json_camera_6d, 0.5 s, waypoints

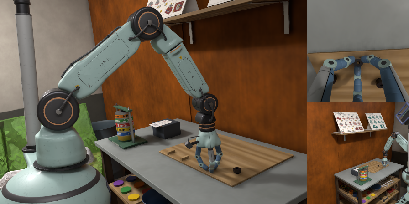R 216 247 1070, 12 97 19, 2 -19 98, 18, tips 0 -16 146, 15 9 146, -15 8 145. Base. Camera 498, -12 -97 -19
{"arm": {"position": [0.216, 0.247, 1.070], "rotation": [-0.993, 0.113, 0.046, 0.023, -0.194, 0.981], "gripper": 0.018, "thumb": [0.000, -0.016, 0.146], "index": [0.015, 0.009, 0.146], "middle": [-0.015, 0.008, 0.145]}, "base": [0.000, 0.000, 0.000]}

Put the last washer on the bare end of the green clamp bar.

{"arm": {"position": [0.211, 0.229, 1.069], "rotation": [-0.993, 0.113, 0.046, 0.023, -0.194, 0.981], "gripper": 0.003, "thumb": [0.000, -0.010, 0.142], "index": [0.005, 0.003, 0.141], "middle": [-0.006, 0.003, 0.141]}, "base": [0.000, 0.000, 0.000]}
